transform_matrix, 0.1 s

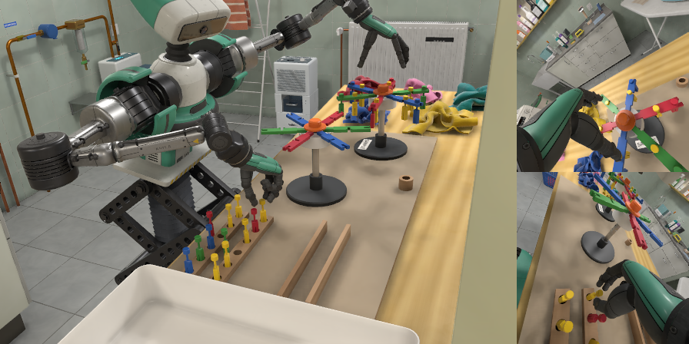R 411 -244 85, -1 0 -100, 51 86 0, 21, tips 15 28 124, 24 65 126, 6 65 126, -10 40 66, -21 39 60. L 562 274 266, 0 -1 -100, -98 -18 0, 96, tips 15 12 123, 21 -106 124, 4 -106 125, -13 -107 122, -28 -104 102. Base. Camera 851 -1135 640, -40 80 -44, 91 42 -7
right matrix: -0.860 0.511 -0.010 0.411 0.511 0.860 0.003 -0.244 0.010 -0.002 -1.000 0.085; gripper: 0.021; thumb: 0.015 0.028 0.124; index: 0.024 0.065 0.126; middle: 0.006 0.065 0.126; ring: -0.010 0.040 0.066; little: -0.021 0.039 0.060
left matrix: 0.178 -0.984 0.002 0.562 -0.984 -0.178 -0.007 0.274 0.007 -0.001 -1.000 0.266; gripper: 0.096; thumb: 0.015 0.012 0.123; index: 0.021 -0.106 0.124; middle: 0.004 -0.106 0.125; ring: -0.013 -0.107 0.122; little: -0.028 -0.104 0.102
base: 0.000 0.000 0.000

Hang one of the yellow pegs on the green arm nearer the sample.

right matrix: -0.860 0.511 -0.009 0.411 0.511 0.860 0.003 -0.244 0.010 -0.002 -1.000 0.085; gripper: 0.011; thumb: 0.015 0.033 0.124; index: 0.024 0.058 0.126; middle: 0.006 0.058 0.126; ring: -0.011 0.040 0.066; little: -0.021 0.039 0.059
